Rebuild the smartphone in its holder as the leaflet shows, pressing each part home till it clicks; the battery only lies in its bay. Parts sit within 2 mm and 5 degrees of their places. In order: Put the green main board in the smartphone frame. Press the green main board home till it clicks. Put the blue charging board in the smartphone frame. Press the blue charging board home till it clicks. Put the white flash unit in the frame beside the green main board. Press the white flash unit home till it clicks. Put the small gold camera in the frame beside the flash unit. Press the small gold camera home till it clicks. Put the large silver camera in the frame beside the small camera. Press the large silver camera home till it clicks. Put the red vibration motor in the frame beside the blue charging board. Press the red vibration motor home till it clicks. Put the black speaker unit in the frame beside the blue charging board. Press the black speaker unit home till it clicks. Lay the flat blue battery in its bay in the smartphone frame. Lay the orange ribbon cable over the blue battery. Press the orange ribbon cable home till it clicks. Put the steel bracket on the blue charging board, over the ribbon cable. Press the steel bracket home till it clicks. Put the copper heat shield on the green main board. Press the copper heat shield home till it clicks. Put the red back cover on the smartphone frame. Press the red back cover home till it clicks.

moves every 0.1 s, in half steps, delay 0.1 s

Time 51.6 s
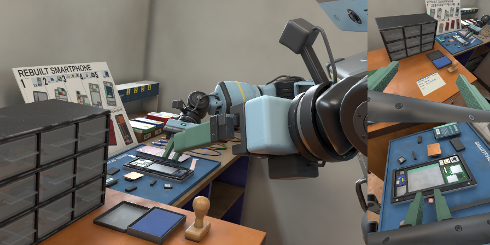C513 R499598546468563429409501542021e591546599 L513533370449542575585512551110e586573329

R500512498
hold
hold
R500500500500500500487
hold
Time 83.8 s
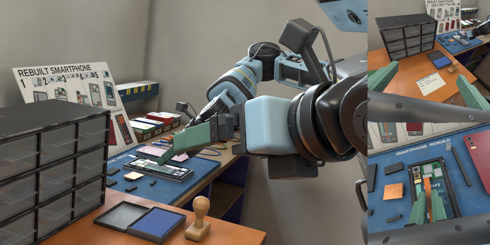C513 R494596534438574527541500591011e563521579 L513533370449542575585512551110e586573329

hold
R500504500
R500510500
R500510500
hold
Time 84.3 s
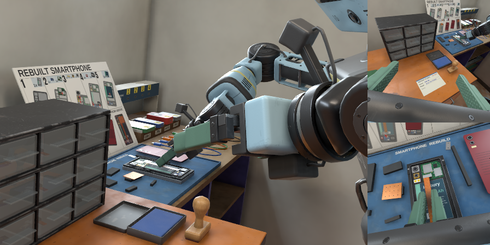C513 R493597534439574527541500591011e562522579 L513533370449542575585512551110e586573329

R500502500
hold
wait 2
R500500500500500500506
hold
hold
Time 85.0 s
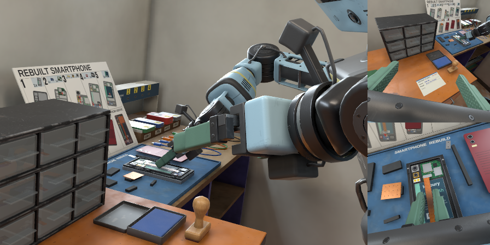C513 R493597534439574527541500591017e562522579 L513533370449542575585512551110e586573329

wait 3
R500496500
R500492500
hold
hold
R500500500500500500483
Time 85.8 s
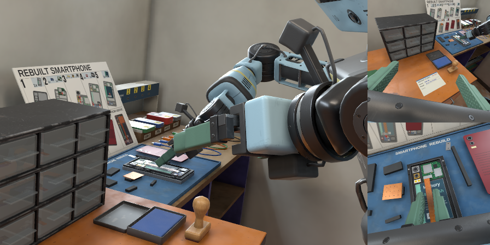C513 R493596534439574527541500591017e562522579 L513533370449542575585512551110e586573329

hold
hold
hold
hold
R500506500
R500512500
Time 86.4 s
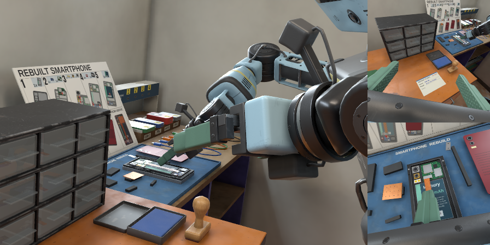C513 R493597534438574527541500591000e562522579 L513533370449542575585512551110e586573329

R502516500
R504522502
R504528502
R504532504
R504534504e496508496
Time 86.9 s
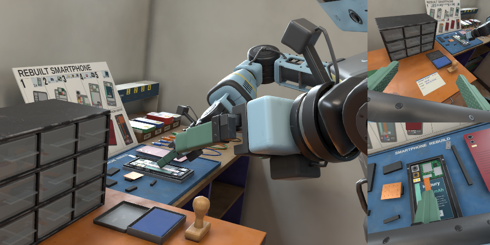C513 R494597534437572528541501591000e562524579 L513533370449542575585512551110e586573329

hold
hold
hold
R504516504
R504496506498498492500
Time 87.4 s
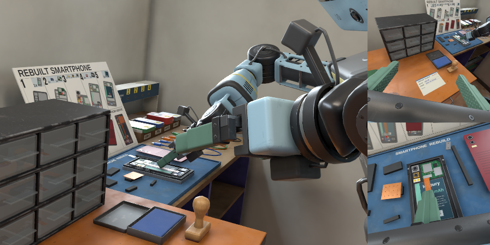C513 R494597534436572528541501591000e562523579 L513534370449542575585512551110e586573329

R498466510500490494500
R488438518500480498535e534460528
R476442528500462502500e552466542
R466466538500448502500e562482550
R462488544500442502500e558494544
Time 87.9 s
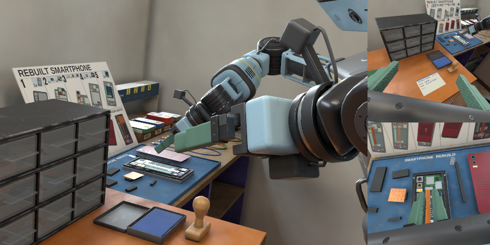C513 R490587539433573514520500598020e569517585 L513533370449542575585512551110e586573329

R464502542500444502500e542498530
R472506532500454502500e526492516
R478504522500464502500
R482510520500468500500e500478494
R482508520498470502500e494478490
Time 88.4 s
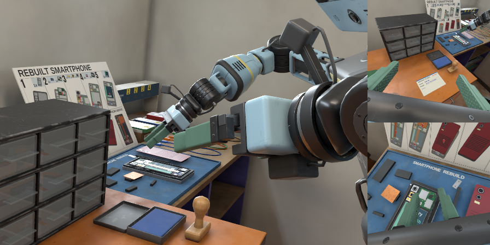C513 R482588548433572484478501597035e579515592 L513533370449542575585512551110e586573329

R484506518498474502500e492496494
R486508516500478502500e500522506
R488510514500480500500
R488510514500480500500
R488508514500478500500
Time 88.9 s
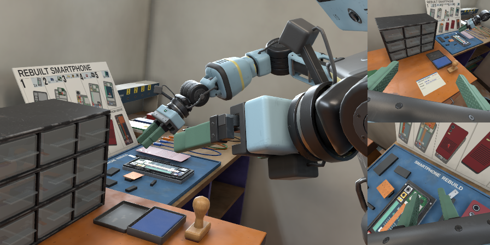C513 R478590553437571469457502590035e578517592 L513533370449542575585512551110e586573329

R486510518500474502500e502574510
R482514524500468502500e496584502
R480520530498462502500e482582488
R478520528498462502500e470568474
R480522522498466502500
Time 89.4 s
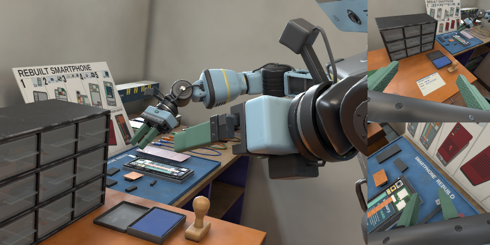C513 R473593559448570451433502575035e577536593 L513533370449542575585512551110e586573329

R486518514498476502500
R494516508500488502500
R498510504
R498504502500498500500
hold
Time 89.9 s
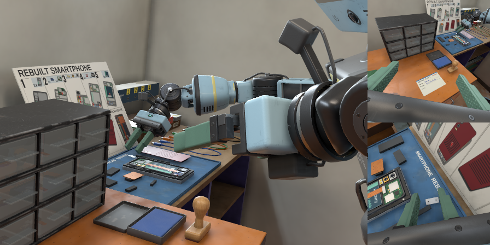C513 R470597562455569443423502564035e571544587 L513533370449542575585512551110e586573329

hold
R500512500
R498524502
R498522502
R498510500
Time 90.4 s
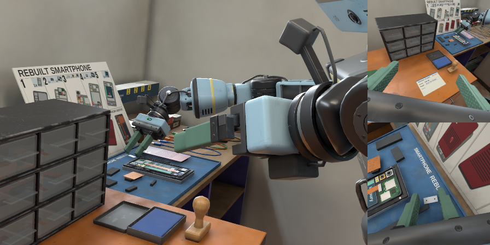C513 R470601562455569443423502563035e570546586 L513533370449542575585512551110e586573329

hold
hold
R500502500500500500488
hold
hold
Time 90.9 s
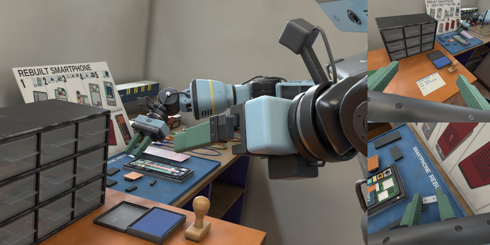C513 R470601562455569443423502563026e569547585 L513533370449542575585512551110e586573329

hold
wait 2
R502488498500502500500
R506474496500506500500
R512466488502516500500
R524468476502526500500
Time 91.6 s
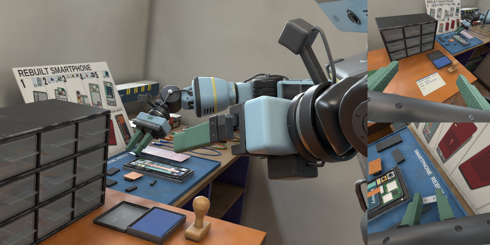C513 R471598561453569445425502566026e571545587 L513533370449542575585512551110e586573329

R528476470500530500500
R528486472500532500500e536450528
R528492472500532500500e524440518
R528492472500530500500e520444512
R526496474498526500500
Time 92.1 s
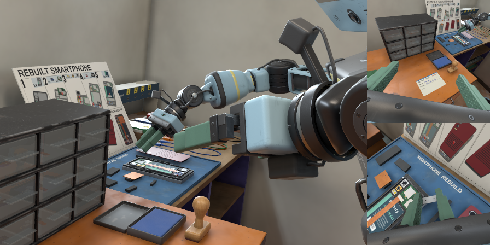C513 R478593554439569461447501585026e582533596 L513533370449542575585512551110e586573329

R524498478498524500500
R522498480500524500500e506480502
R520498478500522498500e504498502
R522500478500526498500e506508504
R528498472500534500500
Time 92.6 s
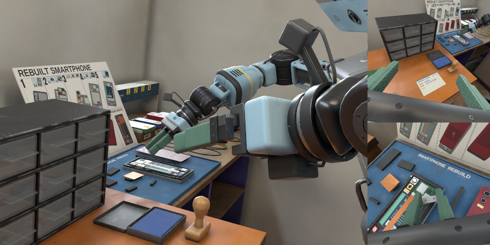C513 R486592547432570477469501595026e584526597 L513533370449542575585512551110e586573329

R536498466500540502500
R542498460498548502500
R546500454498554502500e462524478
R548502452500554500500e444516466
R546504454500552500500e434516454
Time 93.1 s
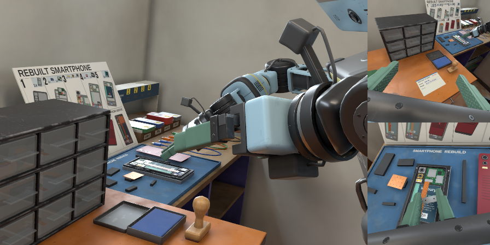C513 R497592536428569508512502599026e578533593 L513534370449542575585512551110e586573329

R542508462500544500500
R534508470500534500500
R524512480500522498500
R510510492500512500500
R502508498
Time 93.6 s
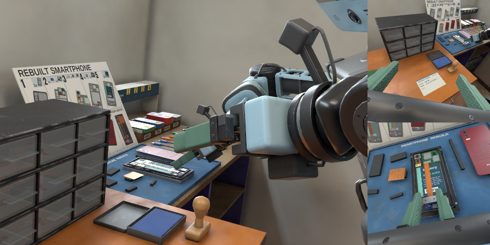C513 R505594529433569527539502592026e567537584 L513533370449542575585512551110e586573329

hold
R500502500500500498500
hold
hold
R500502500
R500508500
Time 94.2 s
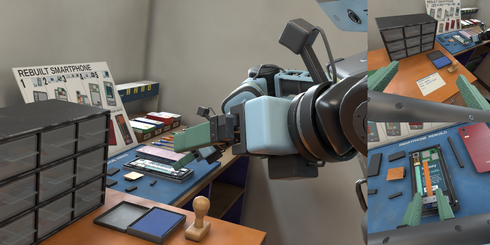C513 R505595528434570527539501592026e566537584 L513533370449542575585512551110e586573329

R500510500
R500508500
R500504500
hold
hold
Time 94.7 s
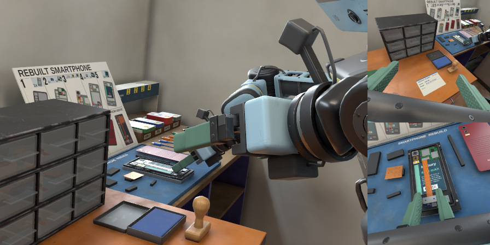C513 R505597529433569527539501592026e566538584 L513533370449542575585512551110e586573329

R500500500500500500510
R500500500500500500506
hold
hold
hold
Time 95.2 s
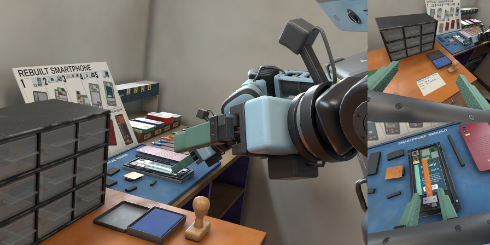C513 R505597529434570527539501592032e566538584 L513533370449542575585512551110e586573329

hold
R500496500
R500492500
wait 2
R500500500500500500468
hold
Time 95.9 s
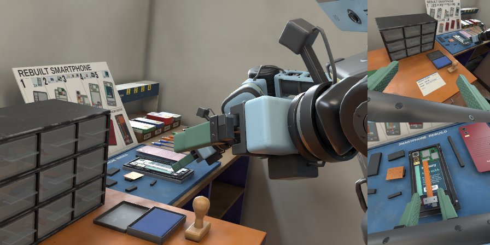C513 R505596529434570527539501592032e566538584 L513533370449542575585512551110e586573329

hold
hold
hold
hold
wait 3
R500504500
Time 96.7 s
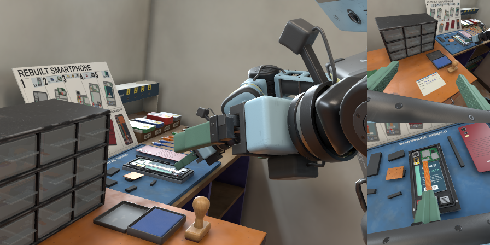C513 R505596529434570527539501592000e566538584 L513533370449542575585512551110e586573329

R500510500
R502518502
R504522502
R506530504e500508498
R506536504
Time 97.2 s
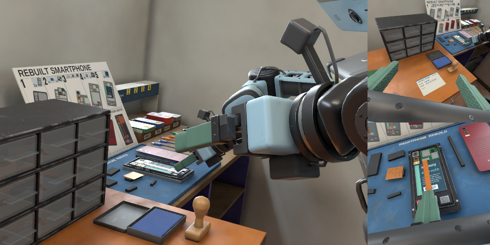C513 R505597529432568528539502592000e567539584 L513533370449542575585512551110e586573329

R506536504
hold
hold
hold
R504514504
R502492504498498492500
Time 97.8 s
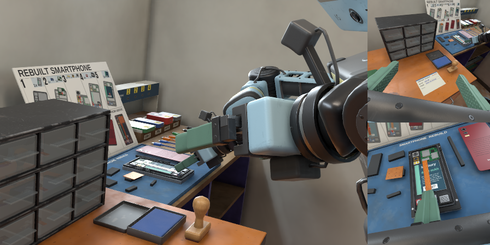C513 R506597529431567528539502592000e567539584 L513534370449542575585512551110e586573329

R490460500500486494500
R478432494500472498540e522450522
R468444486500456498540e532454530
R460468482500442498540e536470528
R454488484500436500529e536484526
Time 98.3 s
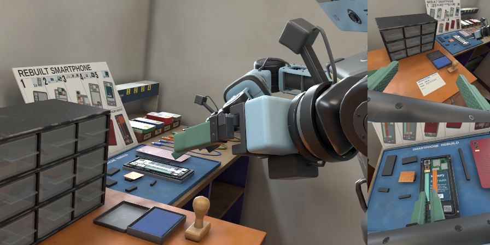C513 R501586527429570510514501599022e573530590 L513533370449542575585512551110e586573329

R454500484500436500500e528486520
R456510482500436498500e512484508
R458514480500436498500e498478498
R466510484500450500500e488464488
R476506490500464500500
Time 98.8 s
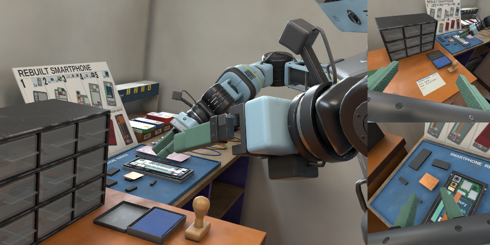C513 R490587522435570472462502592043e576526592 L513534370449542575585512551110e586573329

R480508492500470500500
R482514494500470500500
R480508492500470500500e484518490
R480510492500470500500e490548498
R482516490500470500500e488566496
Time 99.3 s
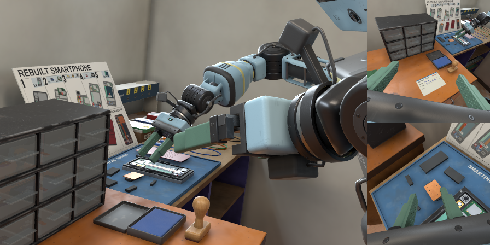C513 R484589520446570453436502577043e571522588 L513533370449542575585512551110e586573329

R482512492500470500500e488566492
R482516492502468498500e484562484
R480518492502466500500e476552474
R484518492500472500500e478536474
R492516494498484500500
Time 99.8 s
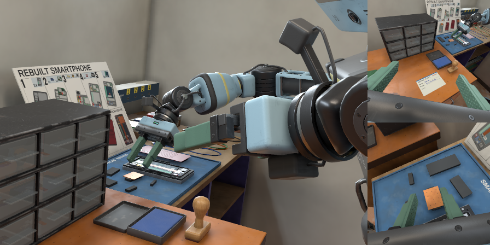C513 R478593518462570440417502555043e567538584 L513533370449542575585512551110e586573329

R496512498
hold
hold
R500502500
R498514498
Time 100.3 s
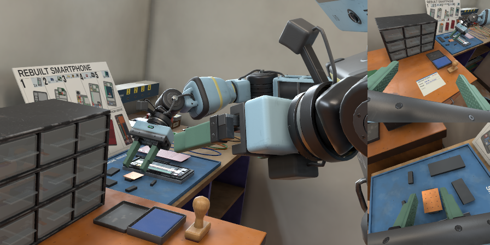C513 R477595517466570437413502549043e565542582 L513533370449542575585512551110e586573329

R498524496
R498520498
R498510500
R500506500
hold
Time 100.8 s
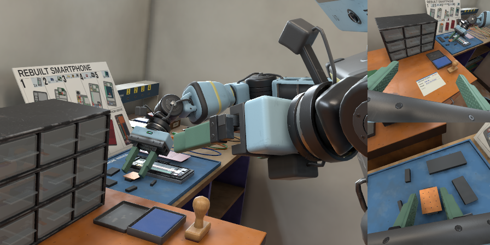C513 R476599516466570437413502549043e564544581 L513533370449542575585512551110e586573329

hold
R500500500500500500488
hold
hold
hold
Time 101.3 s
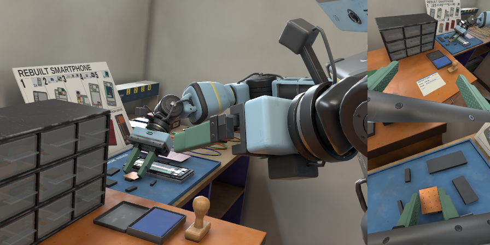C513 R476600516466570437413502549035e564544581 L513533370449542575585512551110e586573329

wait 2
R502486506500498500500
R504474516
R508472540500496500500
R512478560500492500500
R514484578500490500500
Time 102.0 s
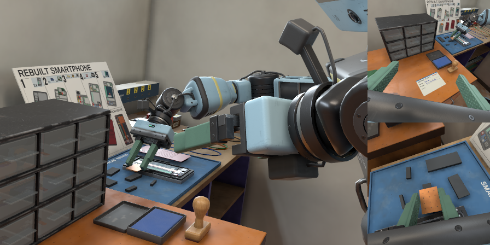C513 R478594524468570436411502546035e567542584 L513533370449542575585512551110e586573329

R516490584500490500500
R514498572500492500500
R510504554500494498500
R506508530500496498500
R502510510500498500500
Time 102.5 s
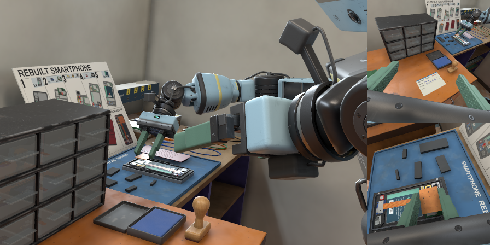C513 R481594541473570434409503540035e571543588 L513533370449542575585512551110e586573329

hold
hold
hold
R500506500
R500510500
R500510500
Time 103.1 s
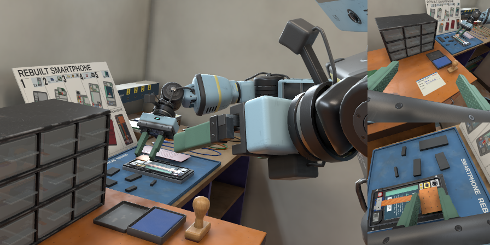C513 R481595541473570434408502540035e571544588 L513533370449542575585512551110e586573329

hold
hold
hold
R500500500500500500510
R500500500500500500506
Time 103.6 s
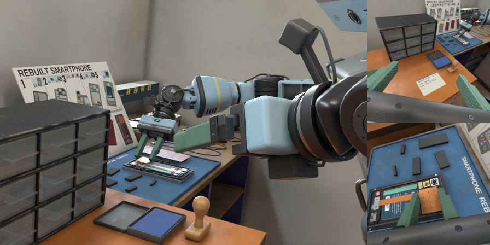C513 R481596541473570434408502540042e571545587 L513533370449542575585512551110e586573329

hold
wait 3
R500498500
R500494500
hold
hold
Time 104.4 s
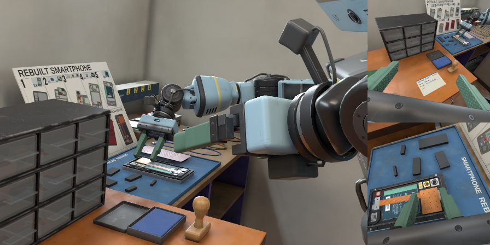C513 R481596541473570434408502540041e571545587 L513533370449542575585512551110e586573329

R500500500500500500460
hold
hold
R502500502
hold
